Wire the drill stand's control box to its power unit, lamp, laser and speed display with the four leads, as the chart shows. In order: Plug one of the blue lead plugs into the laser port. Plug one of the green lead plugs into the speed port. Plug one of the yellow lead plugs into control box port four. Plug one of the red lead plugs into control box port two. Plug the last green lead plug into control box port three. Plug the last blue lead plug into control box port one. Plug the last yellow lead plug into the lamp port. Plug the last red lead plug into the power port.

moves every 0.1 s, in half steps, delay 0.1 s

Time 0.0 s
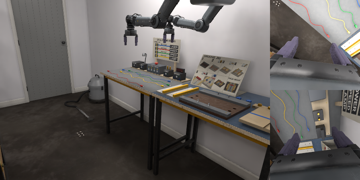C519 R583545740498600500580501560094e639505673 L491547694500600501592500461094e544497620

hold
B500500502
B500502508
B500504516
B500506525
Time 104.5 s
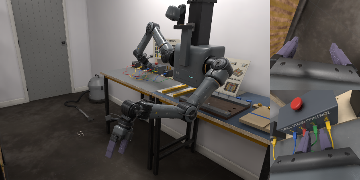C519 R548616764552561559558526423028e540512697 L479640432468591473545540580094e572615491

R513522517
R510516514
R509512510
hold
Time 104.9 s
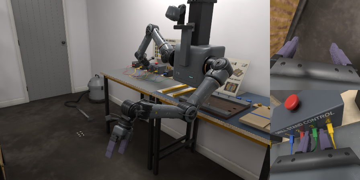C519 R551621768552561559558526423028e539515699 L479640432468591473545540580094e572615491

R500502500
hold
hold
R500500500500500500472
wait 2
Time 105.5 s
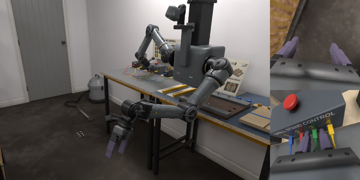C519 R551621768552561560558526423028e539515699 L479640432468591473545540580094e572615491

hold
hold
hold
hold
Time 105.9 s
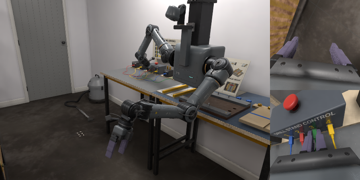C519 R551621768552561560558526423012e539515699 L479640432468591473545540580094e572615491

hold
R505498503
R510496505
R515496508
R518496511
R518496511
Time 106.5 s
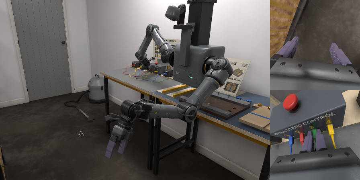C519 R551621768551562559558526423012e540514699 L479640431468591473544540580094e572615491

R516496510
R506498505
R498502499
R497502497
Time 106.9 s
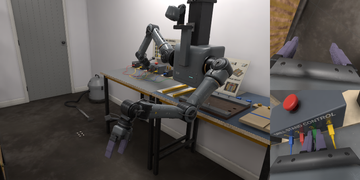C519 R551621768552562559558526423012e540515699 L479640432468591473545540580094e571615491

hold
hold
hold
R499500496500500500522
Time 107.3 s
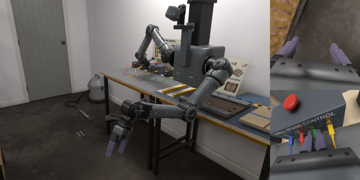C519 R551621768552561560558526423012e539515699 L479640432468591473545540580094e572615491

hold
R497500497
hold
R500500500
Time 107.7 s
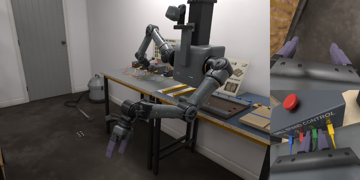C519 R551621768552561560558526423034e539515699 L479640432468591473545540580094e572615491

hold
R499498498
R488486489
R476470476500496500500
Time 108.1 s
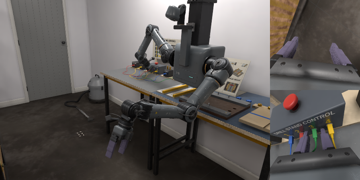C519 R550621768552561560558526423034e539514698 L479640432468591473545540580094e572615491

R461454461499490498500
R447444449499486496500
R439440443499484496500e497454455
R433442443499482496500
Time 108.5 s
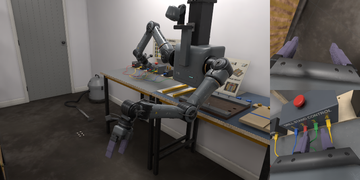C519 R541610758548560564565525428034e540505691 L479640432468591473545540580094e572615491

R428448448499480496500
R431454458499480496500
R439462472499484496500
R449474484499488496500
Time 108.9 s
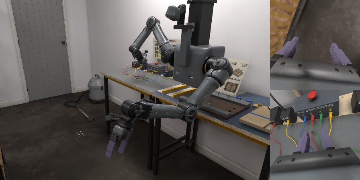C519 R526599747539560570575522438034e539498683 L479640432468591473545540580094e572615491

R471486492
R491496498500498500500
hold
hold
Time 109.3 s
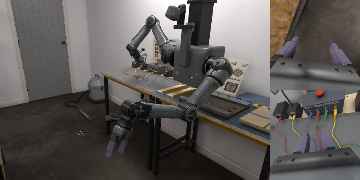C519 R520596746537559571578521441034e538498682 L479640432468591473545540580094e572615491

hold
hold
hold
hold
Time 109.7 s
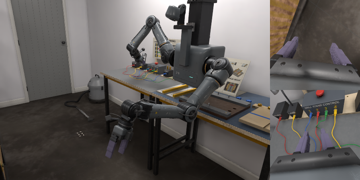C519 R520596746537559571578521441034e538498682 L479640432468591473545540580094e572615491

hold
hold
hold
hold
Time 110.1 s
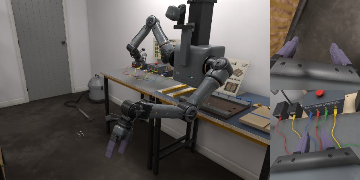C519 R520596746537560571578521441034e538498682 L479640432468591473545540580094e572615491

hold
hold
hold
hold
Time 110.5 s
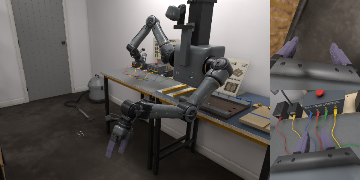C519 R520596746537560571578521441034e538498682 L479640432468591473545540580094e572615491

done
